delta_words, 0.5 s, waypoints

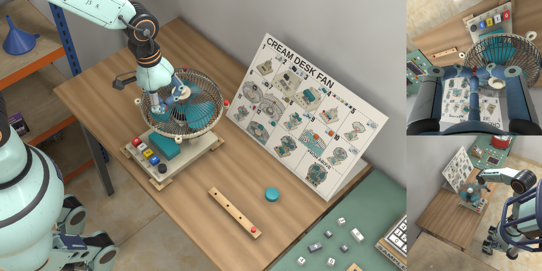R -98 908 740, 17 98 -12, 15 9 98, 8, tips 0 -12 133, 10 6 132, -10 6 133. Base. Camera 1168, 0 81 58, 100 0 0

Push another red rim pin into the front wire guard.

R left 80 down 14 away 80 ccw 27 tipleft 1 close 8t500503498i495497496m507497495 B500500500
